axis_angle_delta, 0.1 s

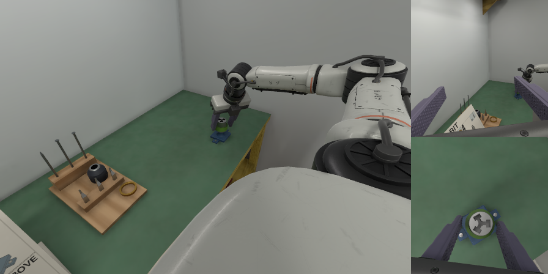R 408 -661 62, 31 -24 -92, -61 -79 0, 64. L 381 177 472, 45 -89 -7, -88 -46 11, 128. Base. Head -58 38. Camera 116 -73 515, 42 -66 -62, -85 -53 0

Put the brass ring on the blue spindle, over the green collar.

right position: 0.0 0.0 1.1; rotation: 0.84 0.47 -0.26 0.1
left position: 0.0 0.0 0.0; rotation: 0.11 -0.19 -0.98 0.1
base: 0.0 0.0 0.0
